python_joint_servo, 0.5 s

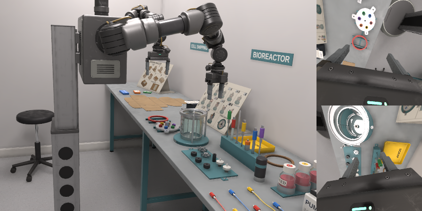R joints 106 3 -121 75 -65 24 53, 597 -87 254, 0 0 -100, 95 32 0, 65. L joints 117 40 -107 135 -76 15 99, 399 254 324, 0 0 -100, -99 -10 0, 110. Torso joints 813. Base. Camera -116 -1385 552, 30 92 -24, 95 -30 5
right.servo_j([1.858, 0.061, -2.110, 1.303, -1.137, 0.412, 0.933])
right.gripper.move(0.065)
left.servo_j([2.051, 0.705, -1.868, 2.357, -1.328, 0.270, 1.736])
left.gripper.move(0.110)
torso.move(0.813)
base.move(0.000, 0.000, 0.000)

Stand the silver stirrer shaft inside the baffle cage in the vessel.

right.servo_j([1.869, 0.094, -2.125, 1.296, -1.139, 0.426, 0.890])
right.gripper.move(0.049)
left.servo_j([2.051, 0.703, -1.867, 2.357, -1.328, 0.270, 1.738])
